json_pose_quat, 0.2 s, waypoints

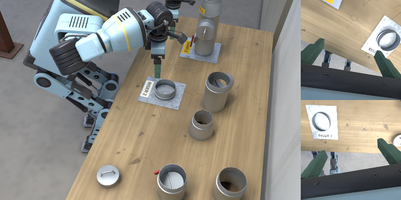R 391 -400 346, 0 0 -100, 0 -100 0, 110. L 457 -42 236, 0 0 -100, 0 -100 0, 110. Base. Camera 381 -1272 1160, -1 65 -76, 100 2 1
{"right": {"position": [0.391, -0.400, 0.346], "rotation": [0.000, -1.000, 0.000, 0.000], "gripper": 0.110}, "left": {"position": [0.457, -0.042, 0.236], "rotation": [0.000, -1.000, 0.000, 0.000], "gripper": 0.110}, "base": [0.000, 0.000, 0.000]}

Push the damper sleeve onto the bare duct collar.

{"right": {"position": [0.394, -0.414, 0.339], "rotation": [0.000, -1.000, -0.009, 0.000]}}
